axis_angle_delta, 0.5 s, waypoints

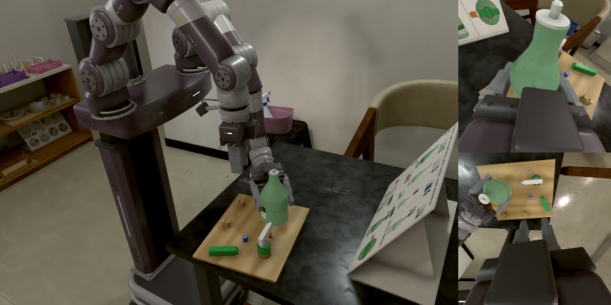R 477 -186 1023, -1 -1 -100, 24 -97 0, 28. L 499 -58 824, 63 -68 -38, -73 -68 1, 82. Base. Camera 909 -806 1488, -52 70 -49, 83 55 -10

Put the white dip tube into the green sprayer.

right position: -0.3 0.4 -5.0
left position: -0.1 0.1 2.0; rotation: -1.00 0.08 0.01 0.5; gripper: 7.2
base: 0.0 -0.1 0.0
